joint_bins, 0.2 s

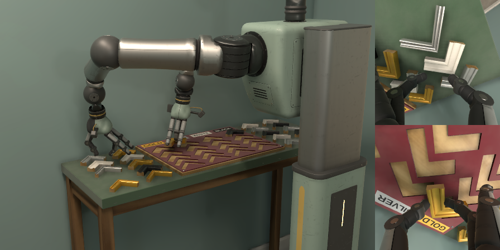R joints 91 -6 -109 68 -65 6 32, 559 109 57, 7 11 -99, -70 72 3, 24, tips 0 -23 144, 23 84 143, 0 19 146, -23 84 143. L joints 99 59 -120 83 -59 11 -16, 573 430 58, 11 -13 -98, 66 75 -3, 38, tips 0 29 145, 23 -103 129, 0 -27 146, -23 -103 129. Torso joints 733. Base. Camera -981 1088 636, 80 -53 -28, -56 -83 -1

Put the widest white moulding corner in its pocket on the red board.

124 106 123 93 129 138 119 18 128 128 128 128 128 128 128 128 128 128 128 128 129 129 119 115 134 135 118 77 128 128 128 128 128 128 128 128 128 128 128 128 130 128 128 128
